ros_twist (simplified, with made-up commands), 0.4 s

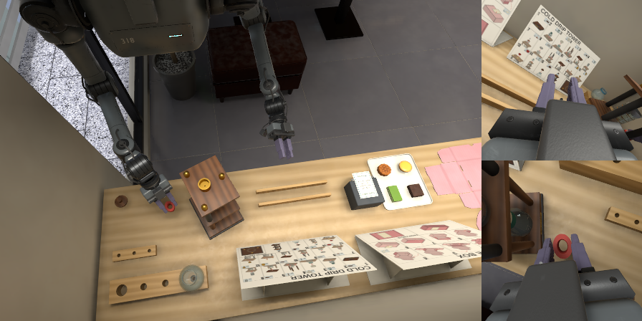R 440 -76 157, 44 25 -86, 50 -87 0, 33. L 341 382 251, 99 2 -13, 7 -89 45, 26. Base. Camera 763 146 1164, -42 7 -90, 15 99 0

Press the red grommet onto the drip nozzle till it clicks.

right_twist: {linear: {x: 0.000, y: 0.034, z: 0.236}, angular: {x: 0.00, y: 0.01, z: -0.08}}
right_gripper: {position: 0.030}
left_twist: {linear: {x: 0.000, y: 0.000, z: 0.000}, angular: {x: 0.00, y: 0.00, z: 0.00}}
left_gripper: {position: 0.026}
cmd_vel: {linear: {x: 0.000, y: 0.000}, angular: {z: 0.000}}
